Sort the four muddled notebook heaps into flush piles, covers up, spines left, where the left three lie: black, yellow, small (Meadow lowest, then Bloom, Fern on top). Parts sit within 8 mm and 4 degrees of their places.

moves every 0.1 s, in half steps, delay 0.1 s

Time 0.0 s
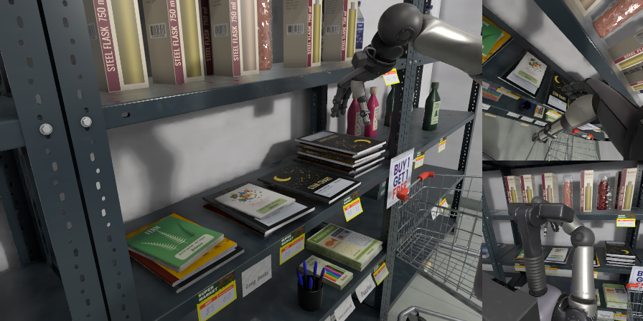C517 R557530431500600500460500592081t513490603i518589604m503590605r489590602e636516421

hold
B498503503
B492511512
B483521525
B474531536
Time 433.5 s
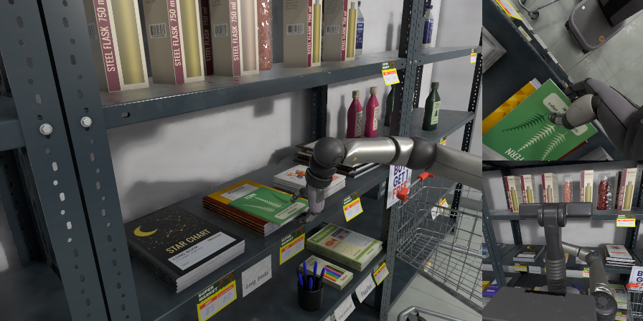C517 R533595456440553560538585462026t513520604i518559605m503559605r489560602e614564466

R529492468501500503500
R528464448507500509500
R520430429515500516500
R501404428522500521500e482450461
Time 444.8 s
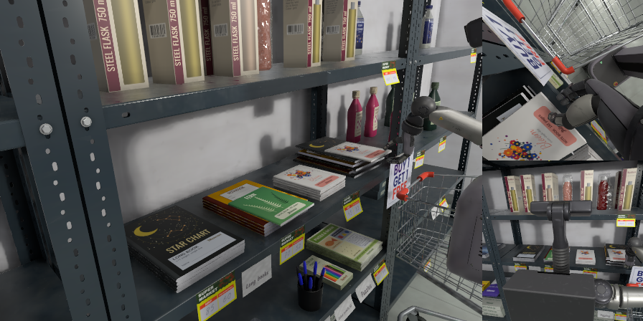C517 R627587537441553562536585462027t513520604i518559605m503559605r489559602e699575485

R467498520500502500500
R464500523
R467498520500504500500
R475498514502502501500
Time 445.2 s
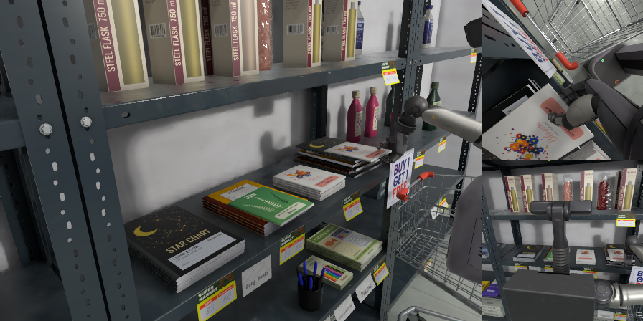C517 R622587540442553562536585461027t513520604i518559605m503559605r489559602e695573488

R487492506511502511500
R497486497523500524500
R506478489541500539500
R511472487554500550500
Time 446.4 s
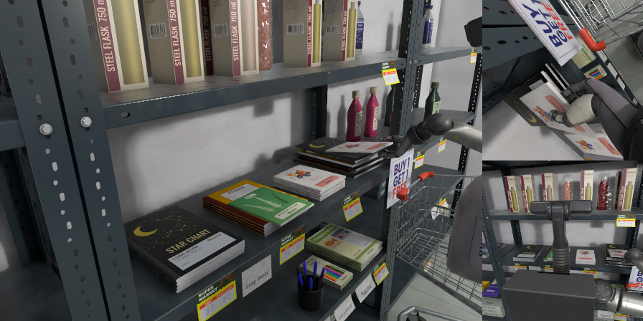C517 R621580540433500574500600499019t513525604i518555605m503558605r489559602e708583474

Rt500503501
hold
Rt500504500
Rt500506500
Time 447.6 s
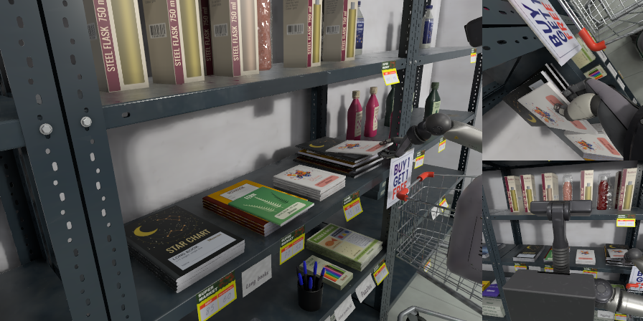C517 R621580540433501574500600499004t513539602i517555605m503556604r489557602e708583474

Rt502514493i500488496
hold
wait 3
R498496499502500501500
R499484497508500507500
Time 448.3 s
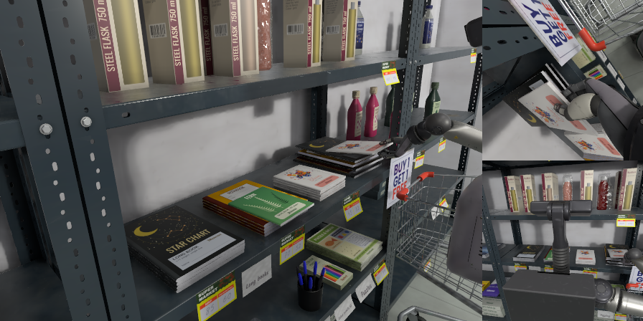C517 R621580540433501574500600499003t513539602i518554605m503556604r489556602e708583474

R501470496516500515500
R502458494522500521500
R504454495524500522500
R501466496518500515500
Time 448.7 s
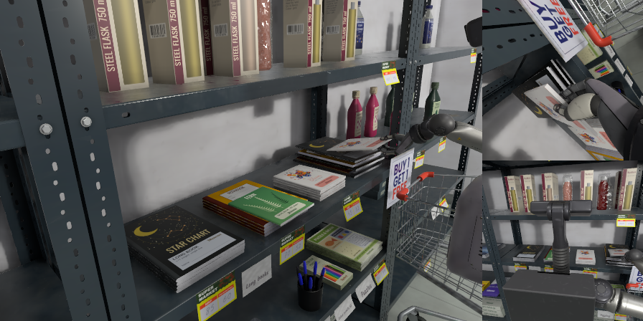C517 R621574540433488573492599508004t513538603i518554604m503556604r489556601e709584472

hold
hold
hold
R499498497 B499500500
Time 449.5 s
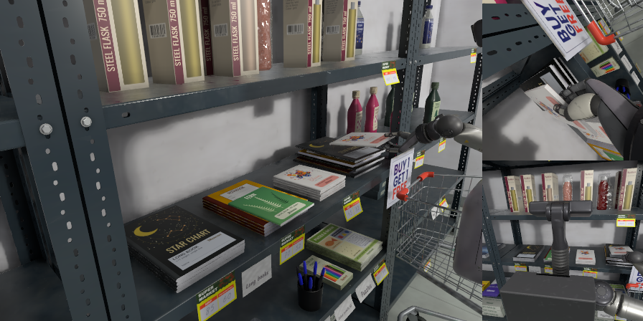C517 R625572536434482573488598514004t513538603i518554604m503556604r489556601e713585467

R499498497 B482500500
hold
hold
hold
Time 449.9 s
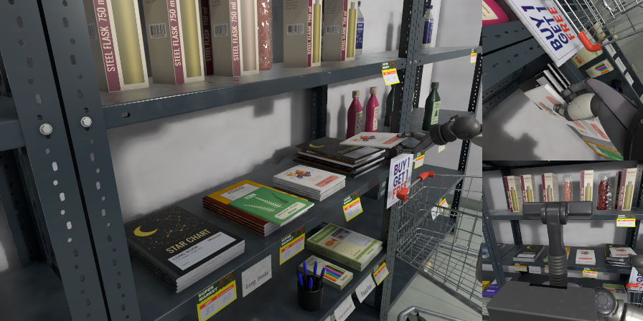C517 R631571531434481573487598514004t513538603i518554604m503556604r489557602e719585461

hold
hold
hold
hold
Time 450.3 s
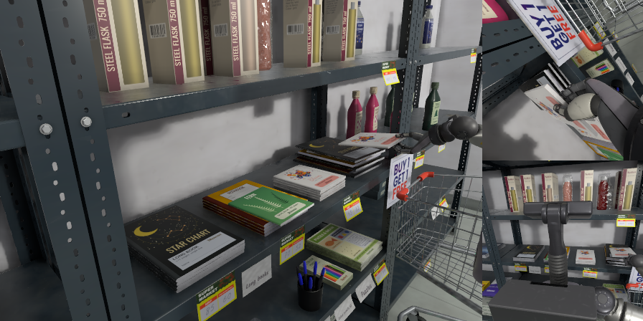C517 R630571531434481573487598514004t513538603i518554604m503556604r489557602e719585461

R460498487
R422498475500498500500
R384498461
R373498452
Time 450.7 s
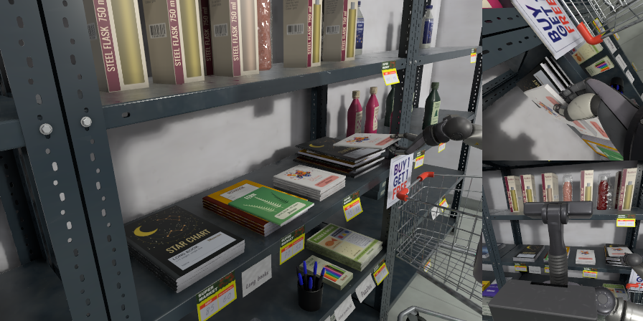C517 R625571529434481573487598514004t513538603i518554604m503556604r489557602e717584465

R377498441502498501500
R389498433502496501500
R399498428
R405498422499496502500
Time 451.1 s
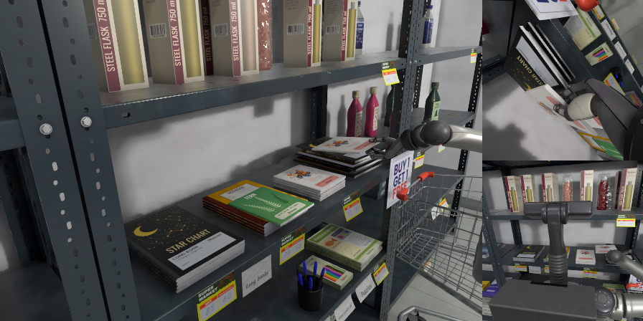C517 R602571519433481571487598514004t513538603i518554604m503556604r489557602e705574478

R409498406
R414498393500496500500
R427496394e397454536
R443500408500496500500
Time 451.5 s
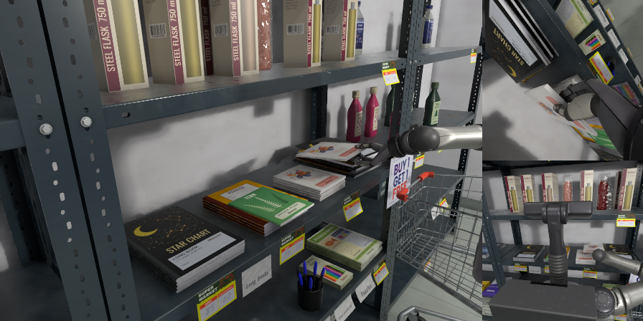C517 R586571503431481570487598513004t513538603i518554604m503556604r489557602e689565487

R464512442497498497500
R483530472492498493500
R492550493486500486500
R496566500483500483500
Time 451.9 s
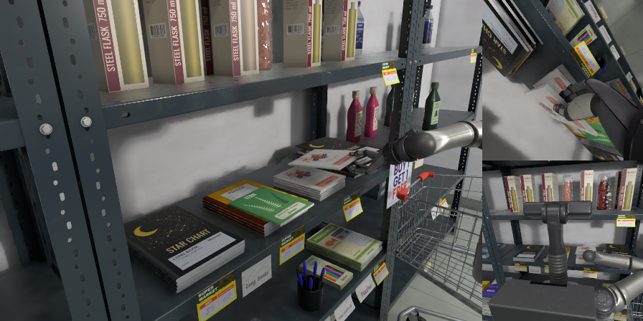C517 R580574494430485570489599511004t513538603i518554604m503556604r489557602e677561491

R496564500483500483500
R497552501486500486500t504516492i499489497r500498500
R498532499491500490500
Rt503512495i499492498m500498500
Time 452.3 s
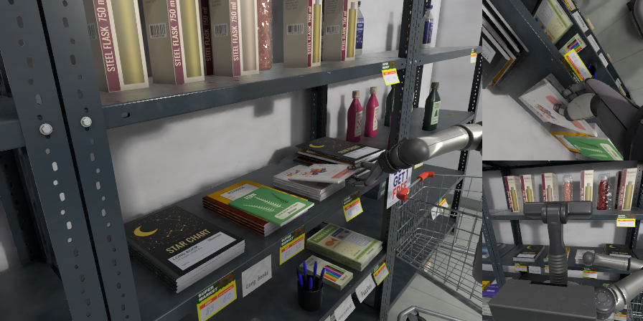C517 R580585494429498571499600501004t513539603i518554605m503556604r489556602e675562491

Rt500504499i500497499m500499500r500501500
Rt499499500i500500499m500501500r500502500
Rt499497500i501501500m500502500r500503500
Rt499496500i500502500m500504500r500504500
Rt500495500i500503500m500505500r500505500
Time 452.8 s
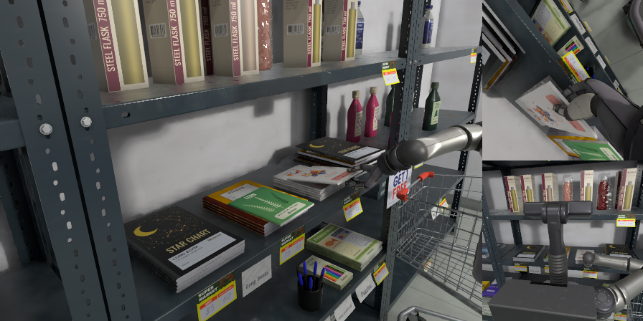C517 R579586494429500571500600500007t513537603i518556605m503557604r489557602e675562492

Rt500487501i500506500m500505500
Rt500487501i500507500m500502500r500501500
Rt500489501i499506500m500498501r500498500
Rt500494501i499503500
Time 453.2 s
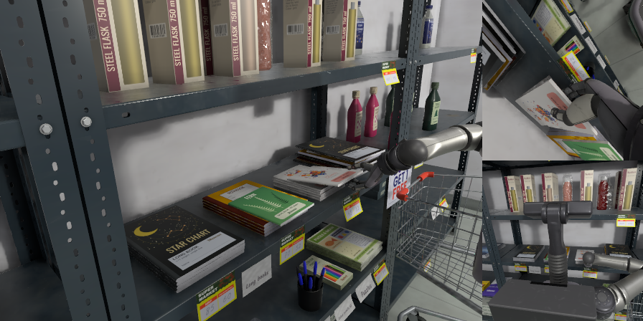C517 R579586494429500571500600500023t513526604i518563605m503562604r489562602e675562492

Rt500496501i500498501m500497501
Ri500494500m500498500
R501500498498500499500t500499500m500498500
R498504499494500493500
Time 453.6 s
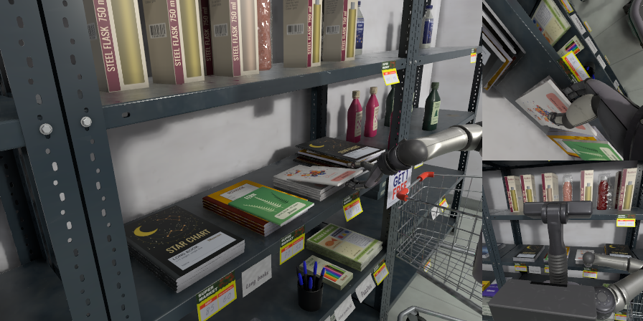C517 R579586494429500571500600500029t513520605i518563606m503560606r489560602e675562492

R497506501486500486500
R494512504474500473500
R492516505465500463500
R489520507459500457500
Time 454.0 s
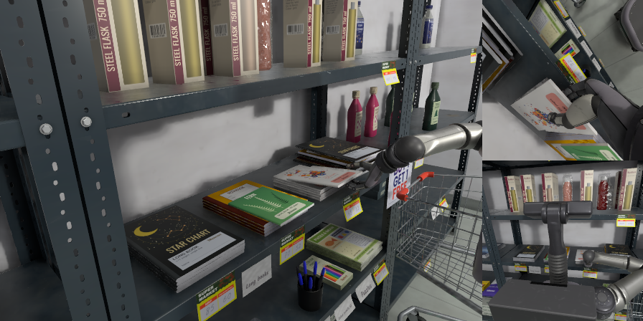C517 R579588495430511570507599492027t513520605i518560605m503559606r489560602e674561492

R489520507457500456500
R490516505463500463500m501499499
R493512502472500472500
R502506494485500484500m500500499
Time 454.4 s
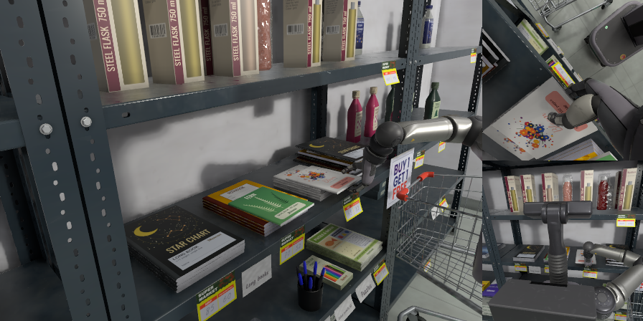C517 R578593496437544564531590469027t513520605i518560605m503559605r489560602e667558492

R511504489m500501500
R518500479
R524500475500500500500m500501501
R525498473
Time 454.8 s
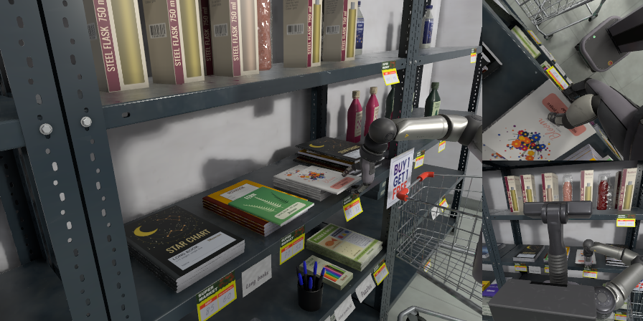C517 R579594495440553560537585462027t513520605i518560605m504559605r489560602e665557492

R522498476
R515498484
hold
R501500496
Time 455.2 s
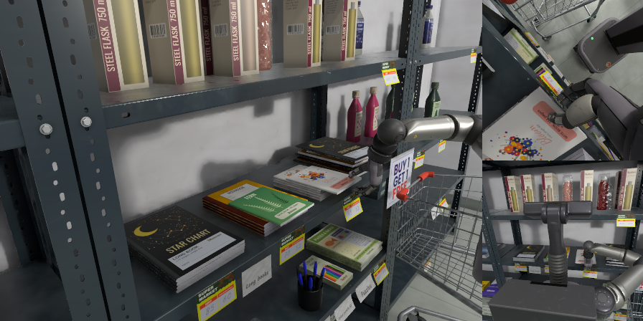C517 R583594491440553560537585462027t513520605i518560605m504560606r489560602e668557492

hold
hold
R498490478499484497500
R495482462496470494500e497502501
R478476462496458494500
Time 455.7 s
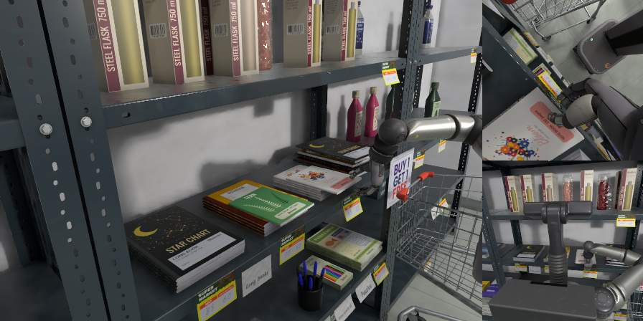C517 R583593489438554557539584464027t513520605i518560605m504560606r489560602e668557491

R461478479496458494500
R452484503498470495500
R454490521
R458496531
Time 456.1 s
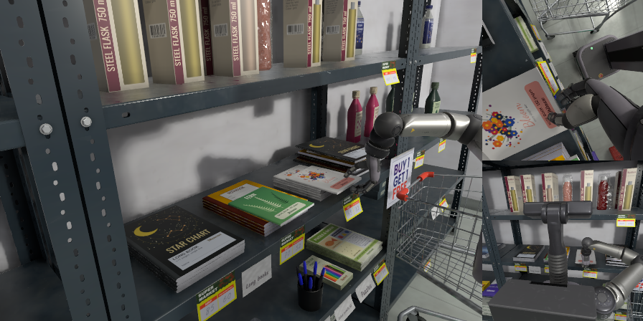C517 R577590486429557541549582471027t513520605i518560605m504560606r489560602e665557492

R461498537
R461500535
R465498532
R472498524
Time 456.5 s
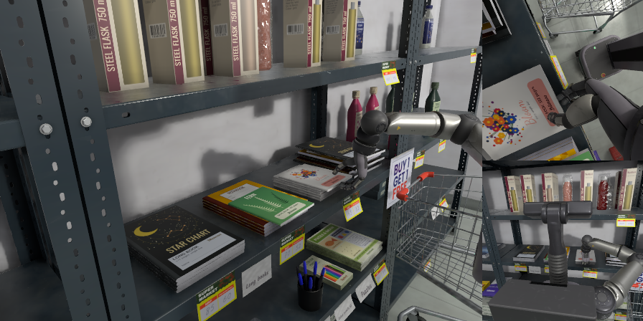C517 R571590492429557541550582472027t513520605i517560605m504560606r489560602e659556492

R481498516
R488498508
R495498502
R505492493
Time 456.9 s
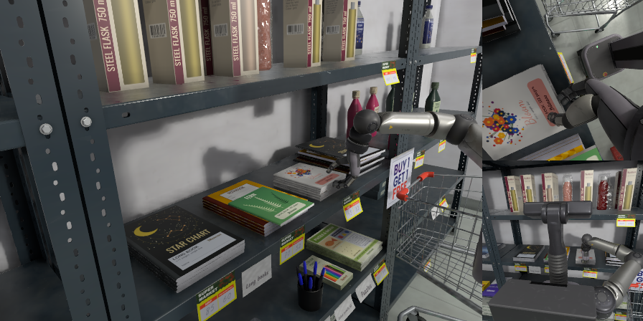C517 R567590495429557541550582472027t513520605i517560605m504560606r489560602e656556492

R513484483501502503500
R523464472506514513500
R529444462515528523500
R529432456522538532500
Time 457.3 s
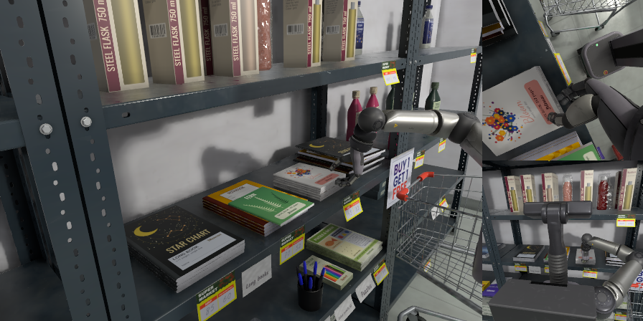C517 R569587493429554545545584471027t513520605i517560605m504560606r489560602e658555491

R527432457524542533500
R518452468519530524500
hold
R502492494
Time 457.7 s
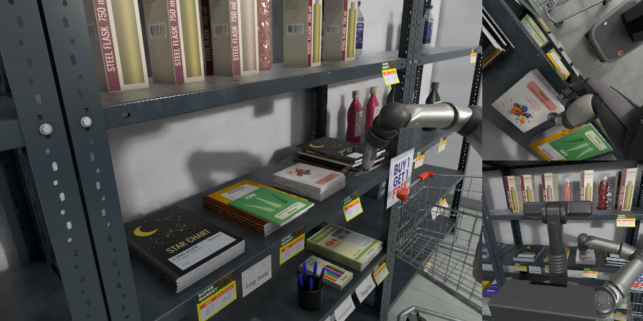C517 R574576487433535565525594475027t513520605i517560605m504560606r489560602e662550490

hold
hold
B501500500
B510500500
B525500500
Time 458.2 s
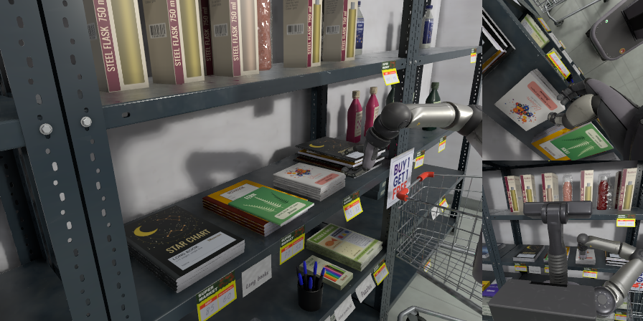C517 R574575487433534566524594476027t513520605i517560605m504560606r489560602e662549489

B539500500
B543500500
B536500500
B520500500
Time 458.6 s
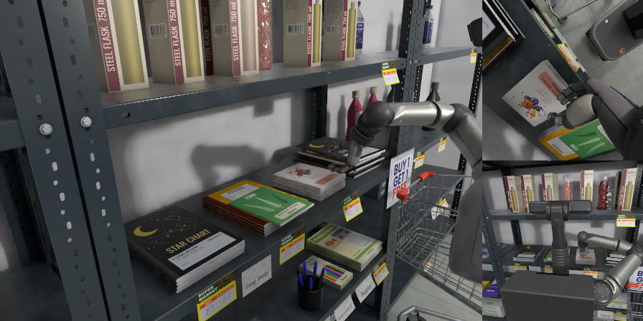C517 R564576497433534566524594476027t513520605i517560605m504560606r489560602e652549499

hold
hold
hold
hold
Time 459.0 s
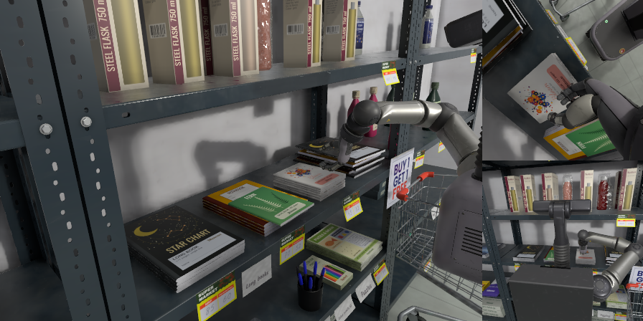C517 R561575501433534566524594476027t513520605i517560605m504560606r489560602e649549503

hold
hold
hold
R534496517
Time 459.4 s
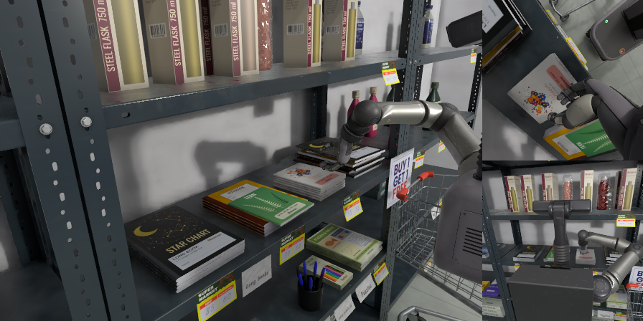C517 R561575500433534566524594476027t513520605i517560605m504560606r489560602e649549502

R573494540
R617490565
R643486579
R661486590
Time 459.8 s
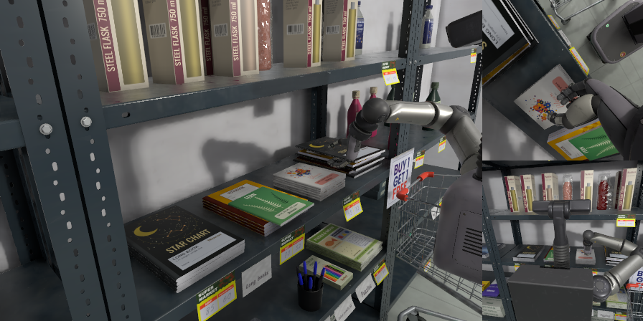C517 R571575506433534566524594476027t513520605i517560605m504560606r489560602e660553502

R668486593
R666486592
R658486587
R634488576
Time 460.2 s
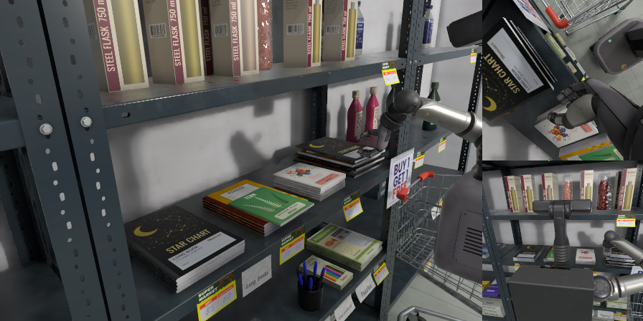C517 R599572522433534566524594476027t513520605i517560605m504560606r489560602e686567495

R606490559
R563494536501502498500
hold
R507498505
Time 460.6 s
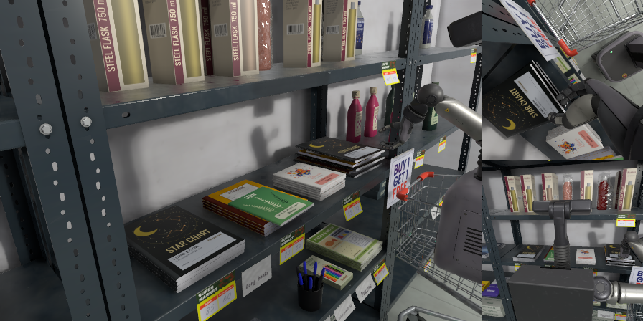C517 R619571533433534566524594476027t513520605i517560605m504560606r489560602e696577487

hold
hold
B500501500
B505508500
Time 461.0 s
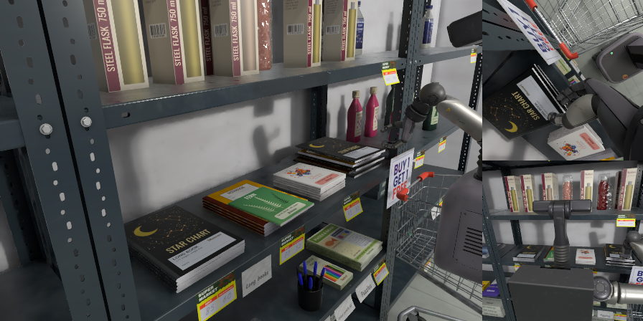C517 R621571533433534566524594476027t513520605i517560605m504560606r489560602e696577487

B512520500
B517529500
B517528500
R496500499 B510517500
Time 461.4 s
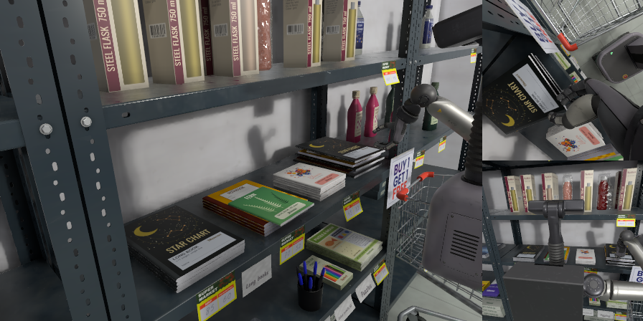C517 R610570531433534566524594476027t513520605i517560605m504560606r489560602e688577485

hold
hold
hold
hold
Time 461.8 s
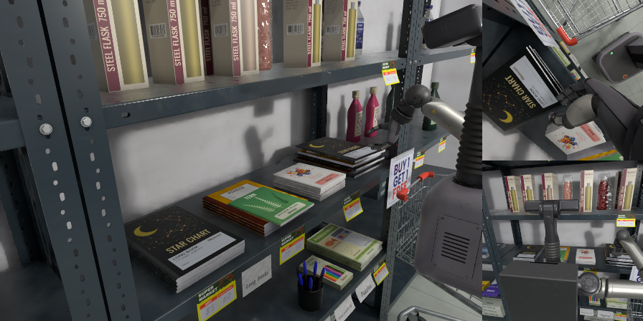C517 R608571530433534566524594476027t513520605i517560605m504560606r489560602e684577484

hold
hold
hold
hold
R493498497 B499498500
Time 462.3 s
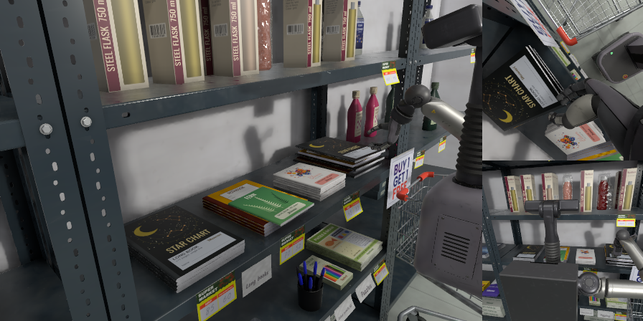C517 R608571530433534566524594476027t513520605i517560605m504560606r489560602e684577484

R487498495 B498495500
R481500493 B496492500
R478500492 B495490500
R470500489 B494489500
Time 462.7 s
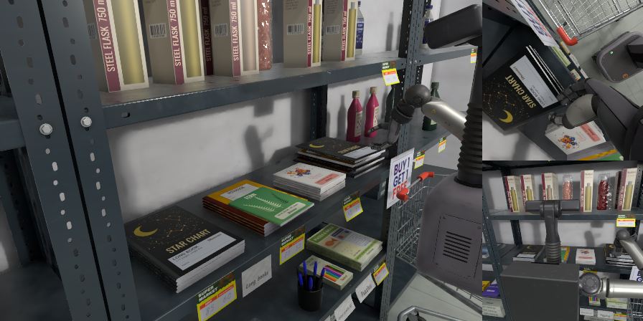C517 R608571530433534566524594476027t513520605i517560605m504560606r489560602e685576485

R466498487 B493488500
R466498489 B493487501
R468498488 B493487501
R469498491 B494489500
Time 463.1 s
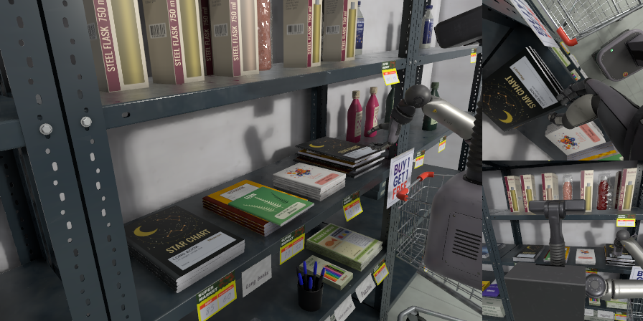C517 R608571530433534566524594476027t513520605i517560605m504560606r489560602e688574489

R472498489 B495491500
R478498492 B497493500
R485500494 B498496500
R493500497
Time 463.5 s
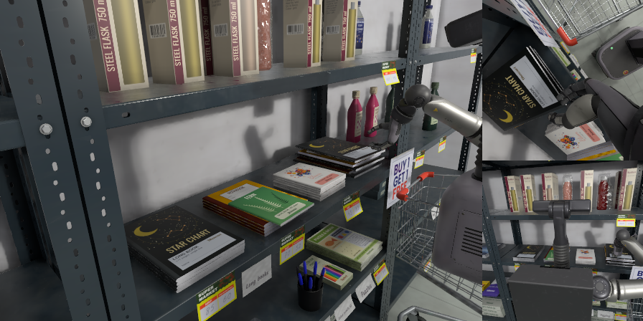C517 R608570530433534566524594476027t513520605i517560605m504560606r489560602e690571492

hold
hold
hold
hold
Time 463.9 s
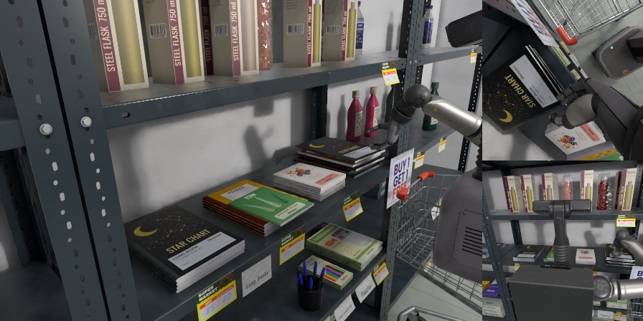C517 R608571530433534566524594476027t513520605i517560605m504560606r489560602e690571493

R481504527519484490500
R462508556537466480500
R442514587556450470500
R434516601563444464500
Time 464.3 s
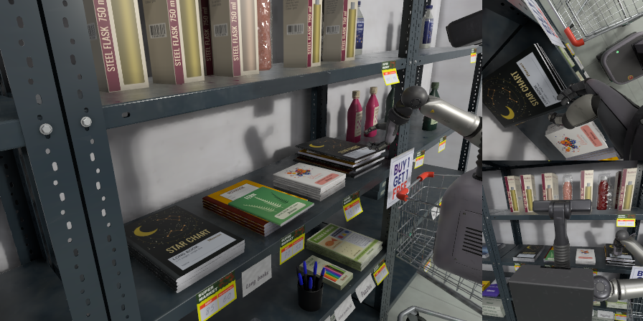C517 R605571534430532564530594486027t513520605i517560605m504560606r489560602e689570493

R432516607563444462500
R430514606560446459500
R429512604555448456500
R427510603551448455500
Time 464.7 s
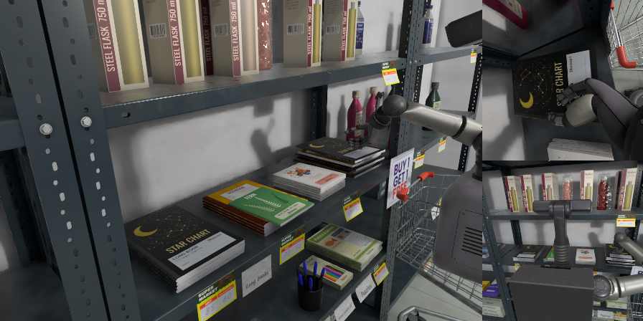C517 R594574551418529549547583531027t513520605i517560605m504560606r489560602e683567497

R428508601547448454500
R428508601545448453500
R425504602546446451500
R423504603544444450500
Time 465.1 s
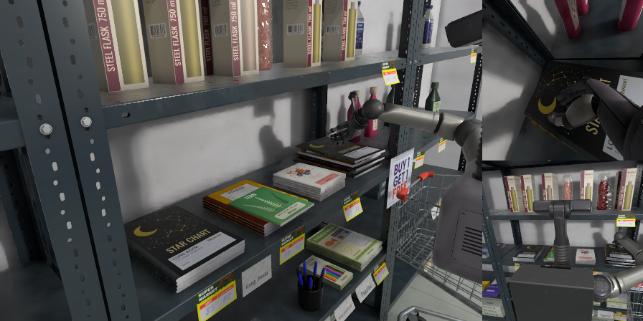C517 R581576569414541532551555566027t513520605i517560605m504560606r489560602e670562503

R425502598540444451500e375490519
R431500592535448453500e360498514
R439500578528454459500
R452500561523464468500
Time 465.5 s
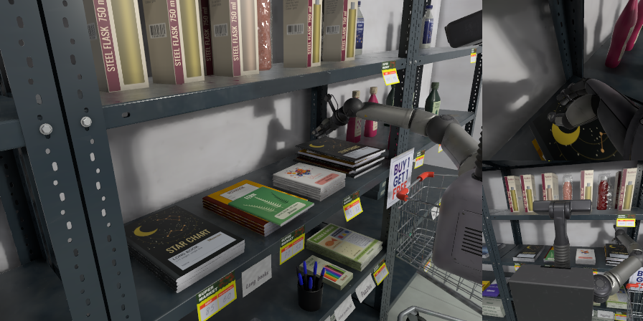C517 R571578584420557518539527588027t513520605i517560605m504560606r489560602e650560506

R462502544518472475500
R478512526512484485500
R488524510505492491500
R497528501
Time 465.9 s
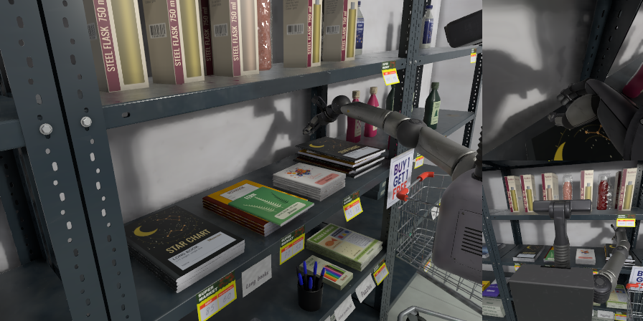C517 R562579595430571509521508597027t513520605i517560605m504560606r489560602e627562504

R503526499
R509516486
R521508472
R530500460
